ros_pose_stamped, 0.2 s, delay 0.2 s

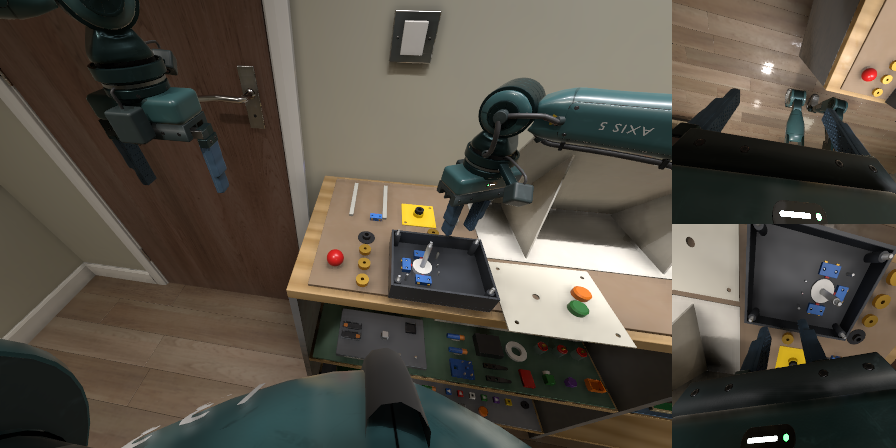R 486 -155 102, -1 0 -100, -41 91 0, 37. L 394 288 217, 0 0 -100, 0 -100 0, 110. Base. Camera 111 13 437, 71 12 -69, 16 -99 0
right_pose: {position: {x: 0.4858, y: -0.1550, z: 0.1024}, orientation: {x: 0.212, y: -0.977, z: 0.001, w: 0.006}}
right_gripper: {position: 0.0370}
left_pose: {position: {x: 0.3938, y: 0.2884, z: 0.2171}, orientation: {x: -1.000, y: 0.000, z: 0.000, w: 0.001}}
left_gripper: {position: 0.1100}
base: {forward: 0.0000, left: 0.0000, turn_left: 0.000}

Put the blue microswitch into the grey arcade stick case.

right_pose: {position: {x: 0.5510, y: -0.0565, z: 0.1101}, orientation: {x: 0.078, y: -0.997, z: 0.001, w: 0.001}}
left_pose: {position: {x: 0.3937, y: 0.2884, z: 0.2170}, orientation: {x: -1.000, y: 0.000, z: 0.000, w: 0.000}}
